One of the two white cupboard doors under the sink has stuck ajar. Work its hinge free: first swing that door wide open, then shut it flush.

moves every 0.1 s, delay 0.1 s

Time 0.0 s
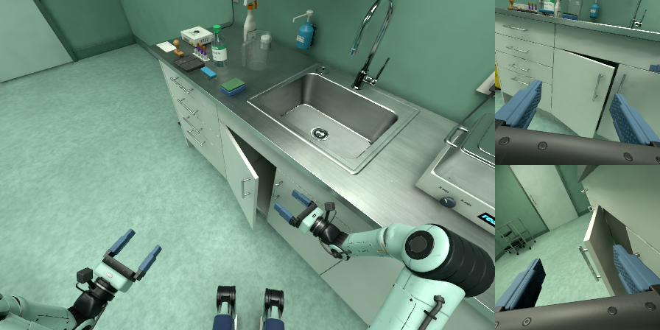C553 R531670336433508573573525564094e580596268 L420662297544507590590504456094e404583244

hold
L500501501
L501503503499501501500
L504507507498503503500
L507512513496506505500
L510518519495508508500
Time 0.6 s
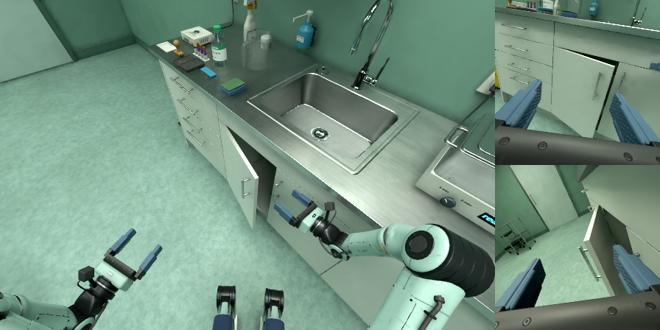C553 R531670336433508573572525564094e580596268 L421663298545508589589505454094e404584244

L513523526493510511500
L515528533492511514500
L518530540491513516500
L521531547491513519500
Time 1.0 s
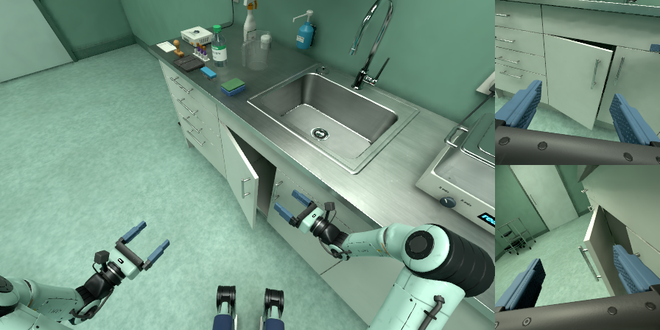C553 R531670336433508573572525564094e580596268 L425670306552520583583511445094e404584247

L523530553492513521500
L525526560493512524500e508505520
L528520566494511525500e510505520
L531512572496510526500e512504521
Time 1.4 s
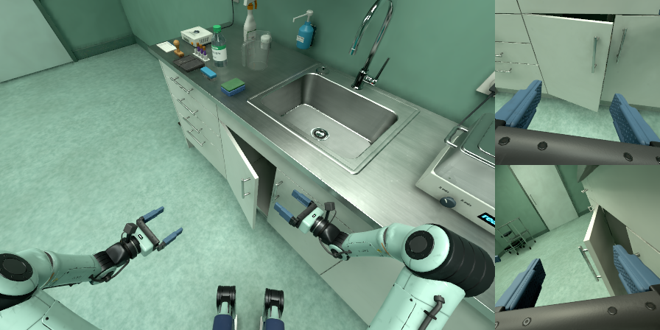C553 R531670336433508573573525564094e580596268 L431679321557538573571522433094e406586253

L534503576498507527500e515503523
L538493579500505526500e518502524
L543483578500502524500e520502524
L548475574500498520500e521503524
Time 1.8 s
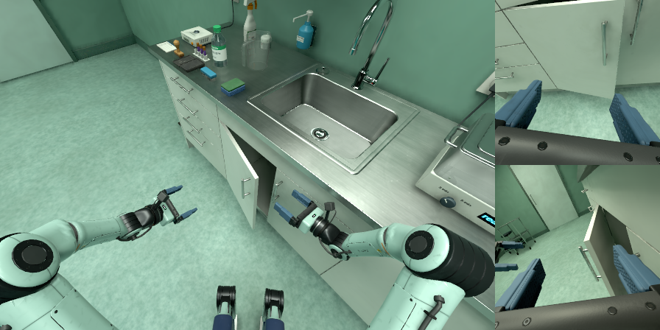C553 R531671336433508573573525564094e580596268 L441680344550555567557538427094e410587260

L553470568499494515500e522505524
L558469558496490509500e522507525
L562473547492486502500e522511527
L565480535488483496500e522513529
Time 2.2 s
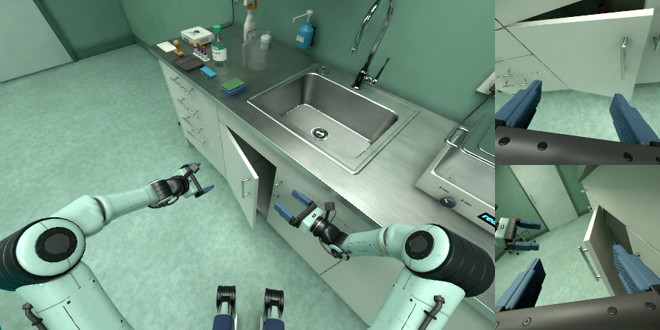C553 R531670336433508573573525564094e580596268 L457672364538563568554545429094e416589267

L566488522484481491500e522516529
L566496511481480488500e523518529
L563502501479481486500e522519527
L558507493479482486500e521518524
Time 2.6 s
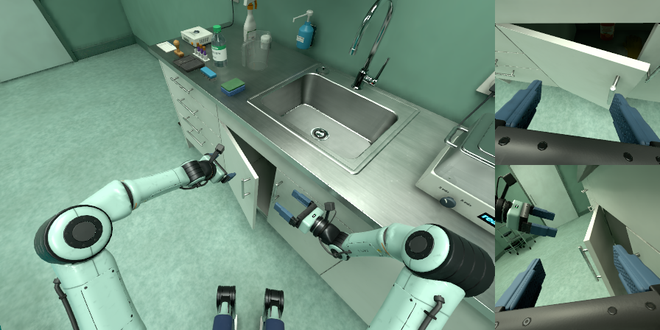C553 R531670336433508573573525564094e580596268 L477668372531571564570528435094e422593276

L551508488480485488500e519516521
L543508487483487490500e516514517
L533506488486491493500e513511513
L521505491491494495500
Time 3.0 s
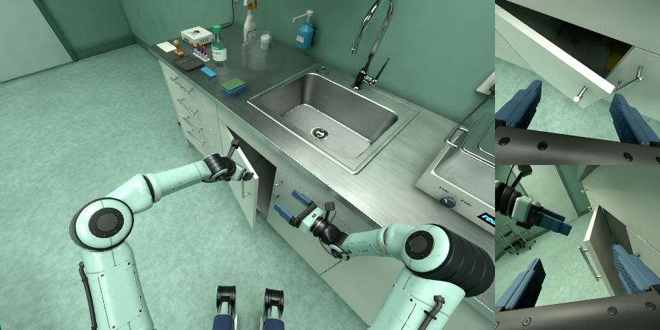C553 R531671336433508573572525564094e580596268 L492671369531579554582506444094e428599283

L512502495
hold
hold
L500500500499500500500
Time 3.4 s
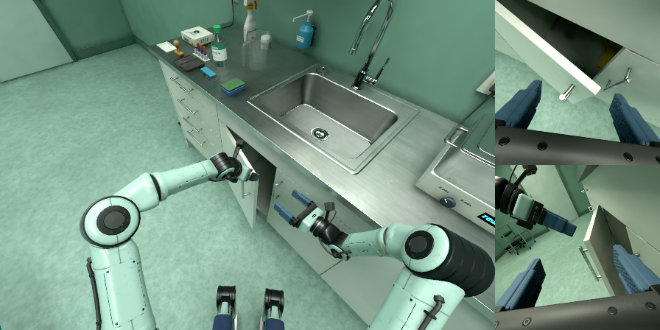C553 R531671336433508573572525564094e580596268 L496671367532581550584500446094e430600285

hold
hold
L503508504
L506516509
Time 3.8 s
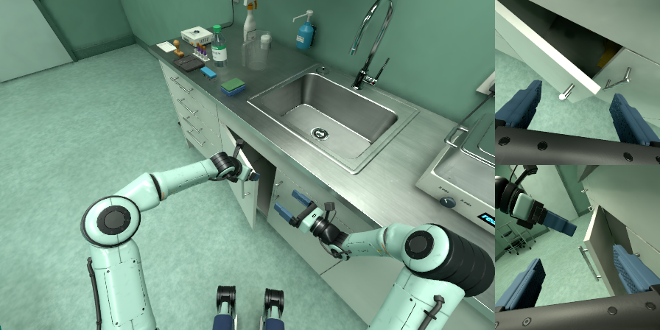C553 R531671336432508573572525564094e580596268 L496671367532581549584500447094e430600285

L510526515
L513531519
L514533520
L512531518
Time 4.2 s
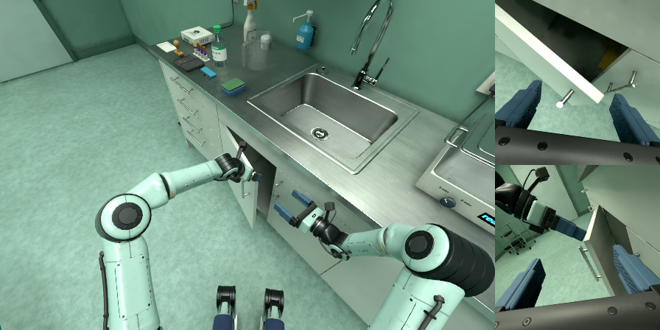C553 R531671336433508573573525564094e580596268 L499679371532581549584500446094e433605289

L505525512
L497516505500501500500
L487509497500502500500
L478504491500503500500
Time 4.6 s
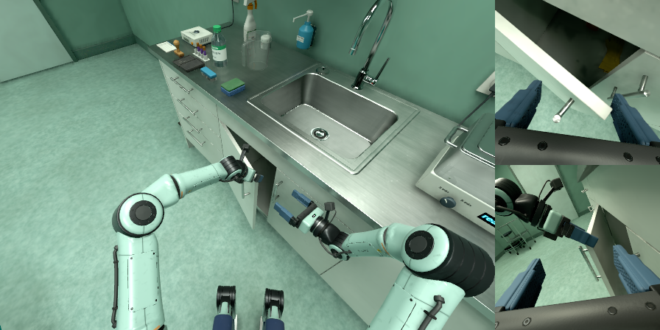C553 R531671336433508573572525564094e580596268 L501686375532581549584500446094e436612293

L468501486500503500500
L459501483501503500491
L450500479
L440500479501500500488
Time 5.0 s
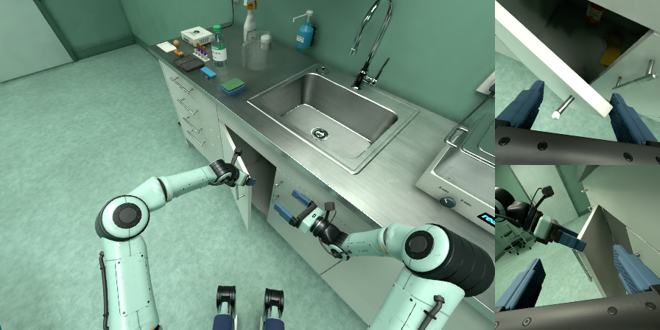C553 R531670336432508573572525564094e580596268 L493686370534581548582499443086e429610290

L434500478501499500500
L430500481501497500489
L430500482501496500500
L429500486502495499490
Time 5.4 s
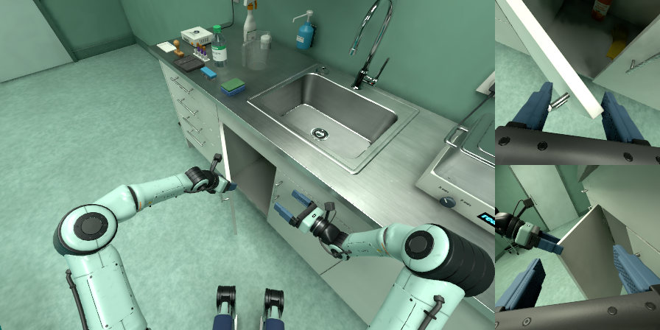C553 R531670336432508573572525564094e580596268 L474686364534580549582500443066e417605282

L430500488502495499500
L429500491502495499494
L429500496502494499500
L429500500503493499500
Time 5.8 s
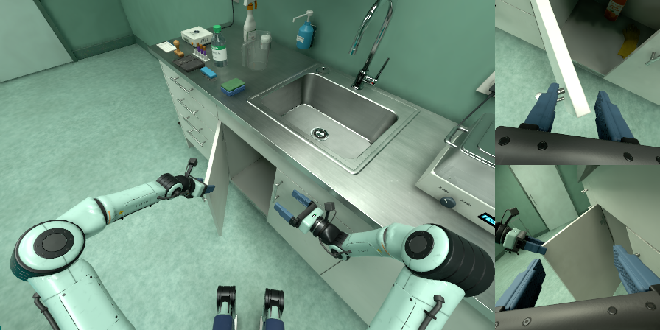C553 R531671336432508573572525564094e580596268 L453686360532579552585500447051e406603272

L429500505503492498500
L429500509503492498500
L430500515503491498500
L430500520504490499500
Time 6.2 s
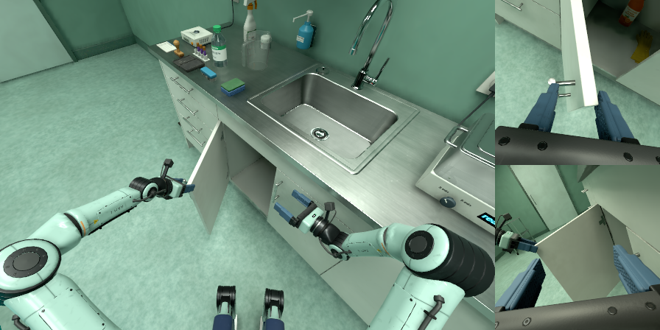C553 R531671336432508573572525564094e580596268 L432686361530577557589500454051e396607264

L432500526504489499500
L434500530505489499500
L437500536505488498500
L440501540505487498500
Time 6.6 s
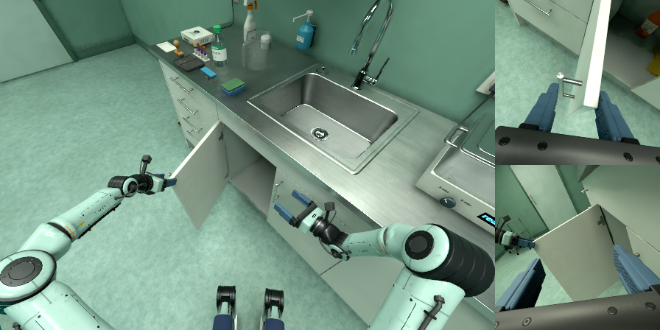C553 R531671336432508573572525564094e580596268 L411686369524574563593500464051e389616262

L447501542505487498500
L455501541505488499500
L464500538505489499500
L471500533504491500500
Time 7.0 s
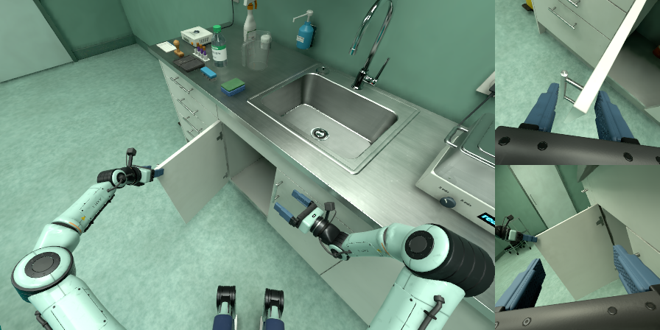C553 R531671336433508573573525564094e580596268 L395686381517570569597500476051e389627266

L478500528504492500500
L484500521503494500500
L491500514
hold
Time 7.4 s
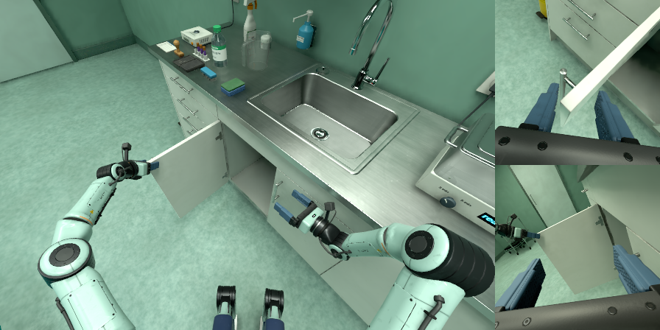C553 R531671336433508573573525564094e580596268 L388686389512568573599500484051e393634273

hold
hold
L500500500
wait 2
L503499496
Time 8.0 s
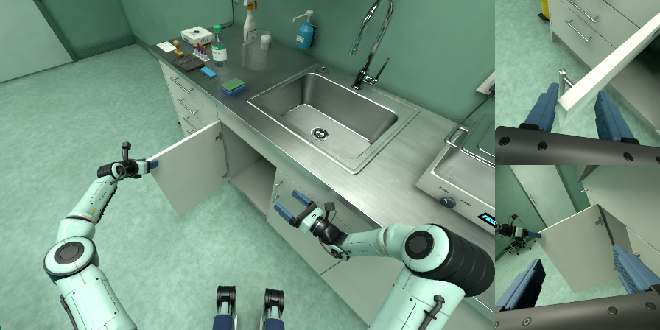C553 R531671336433508573572525564094e580596268 L388686390511567573599500485051e394635274

L508499492501501500500
L516499485501503500500
L523500479502505500500
L533501471503507499500
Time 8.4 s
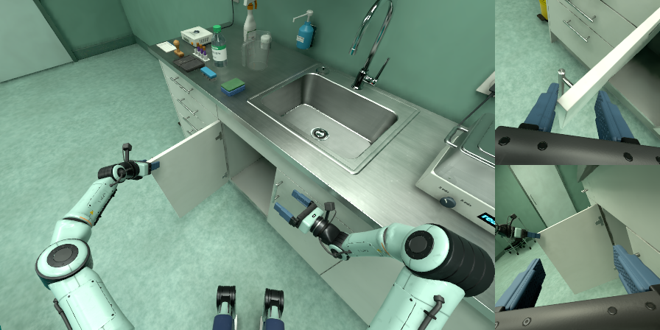C553 R531671336432508573572525564094e580596268 L390686388512566574599500484051e393633272

L541501465503508499500
L549501459503509498500
L555501456504510499500
L560501456504510498500
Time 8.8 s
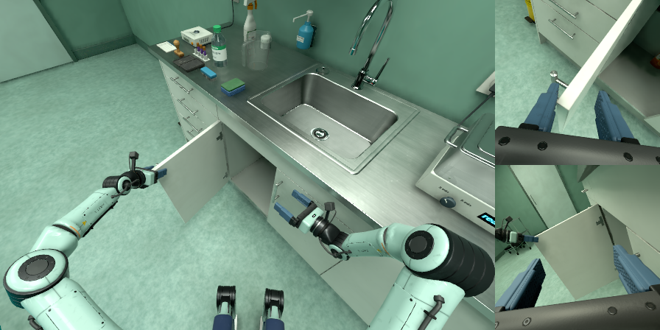C553 R531671336432508573572525564094e580596268 L402686378518564575597500476051e388625264

L563501457504511498500
L565501459503511498500
L566501461503512498500e520460500
L568500466503512498500e525464507
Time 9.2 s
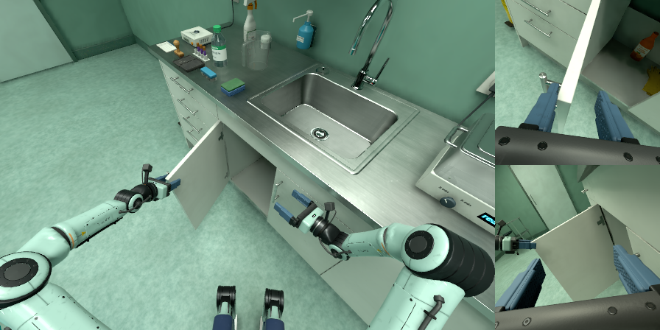C553 R531671336432508573572525564094e580596268 L421686365527560575594500465051e390613259

L570500470503512498500e525472511
L572500476503512498500e527479516
L573500481503512498500
L574500486503513498500
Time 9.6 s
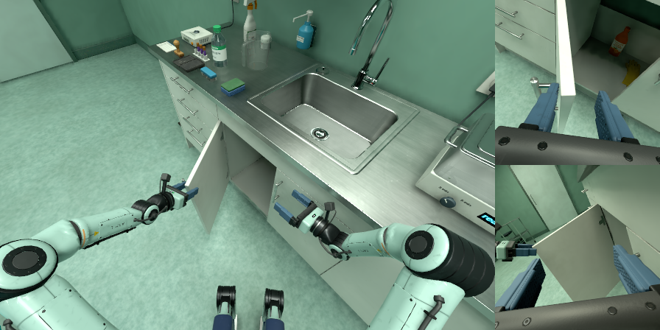C553 R531670336433508573572525564094e580596268 L442686357538557573589500454051e397602262

L575500491503513498500
L576500496503513498500
L576500500502513499500
L576500504502513499500e528510531
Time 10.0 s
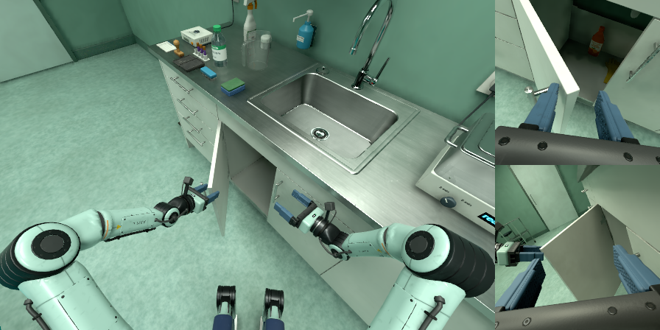C553 R531670336433508573573525564094e580596268 L464686354548554569582500443051e406600269

L575500509502512499500e527514531
L574500513501512499500e528518532
L572500517501512499500e529522532
L568500520501512499500e529524530
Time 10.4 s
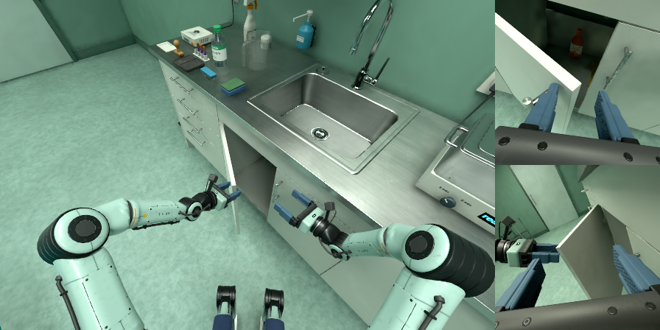C553 R531670336433508573573525564094e580596268 L487686357557552563574500433051e414604279

L564500522501512499500
L557500524501511499500
L551500524500509499500
L545500525500508499500
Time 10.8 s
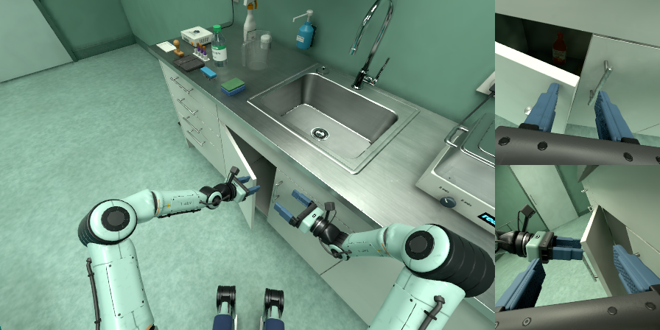C553 R531670336433508573573525564094e580596268 L506686363565551556565500424051e422611288

L541500524500508499500
L536500524501507500500
L532500523501507500500
L527500521500505500500
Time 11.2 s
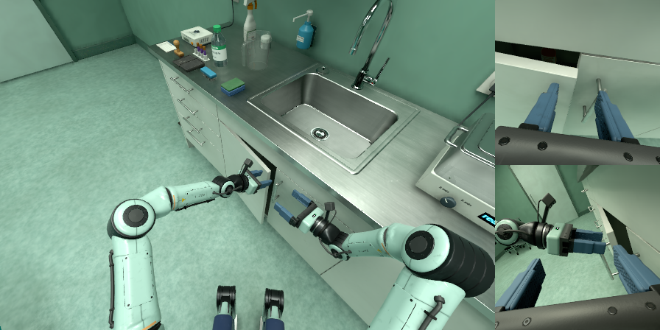C553 R531670336433508573573525564094e580596268 L518686371570551550559500419051e428622294

L523501518500505500500
L517500514
L513500510
L508500506500501500500
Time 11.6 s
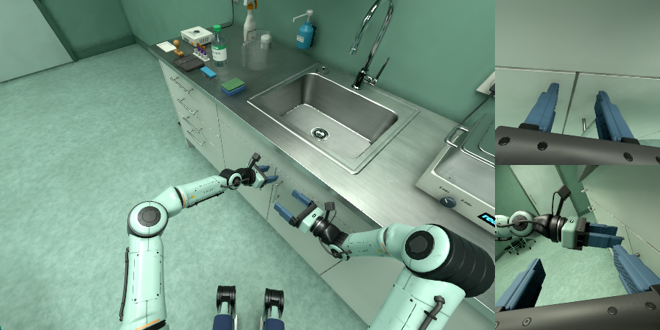C553 R531670336433508573573525564094e580596268 L525687376572551547554500416051e433632297

hold
L501500502
hold
hold
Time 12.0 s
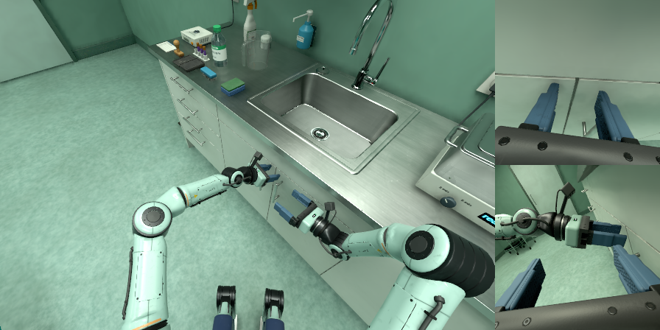C553 R531670336433508573572525564094e580596268 L526686377573551546554500416051e434634298

hold
L493496495
L485491489499500501500
L476485482499500502500
L469481475498500503540
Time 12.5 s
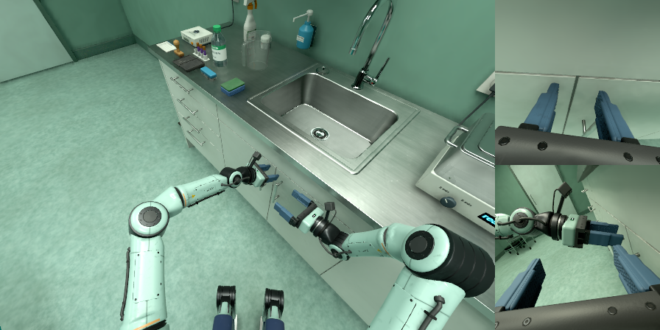C553 R531670336432508573572525564094e580596268 L524685376572551546554500416051e433633298

L464478468497501504540
L461477464497500505526
L463478463497500505500
L467481466497500504500e475460473
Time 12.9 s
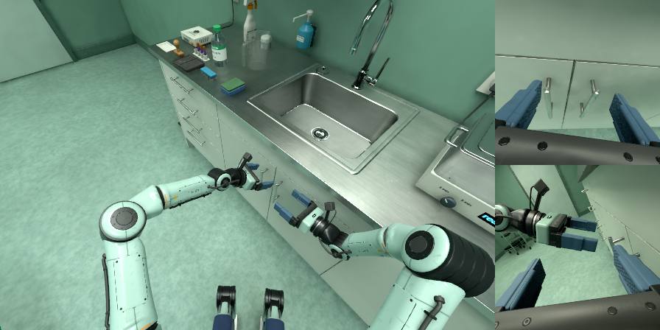C553 R531670336432508573572525564094e580596268 L514679367570555545554500416094e424622292

L474485472497500503500
L480489479498501503500
L487493487
L493496493
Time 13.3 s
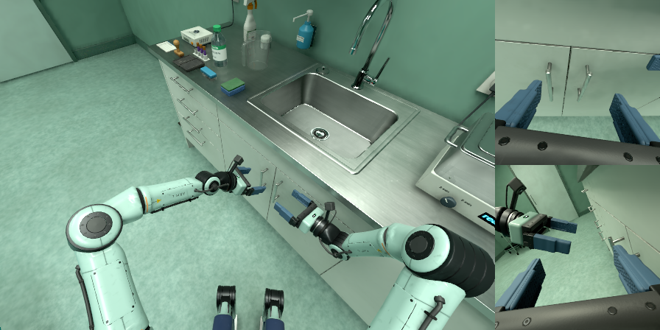C553 R531670336432508573572525564094e580596268 L506674358568559544554500416094e417611285

hold
hold
hold
hold
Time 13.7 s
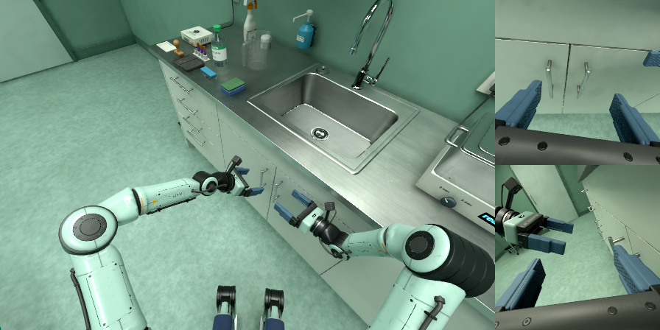C553 R531670336432508573572525564094e580596268 L504673357568559543553500416094e416609283

hold
hold
hold
hold
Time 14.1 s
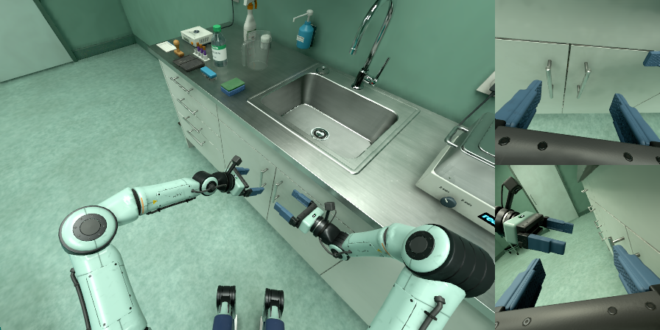C553 R531670336432508573572525564094e580596268 L504673357568559543553500415094e416609283

hold
hold
hold
hold
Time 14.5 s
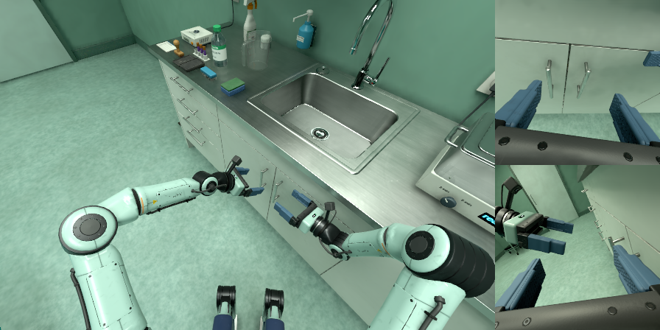C553 R531670336432508573572525564094e580596268 L504673357568559543553500415094e416609283

done
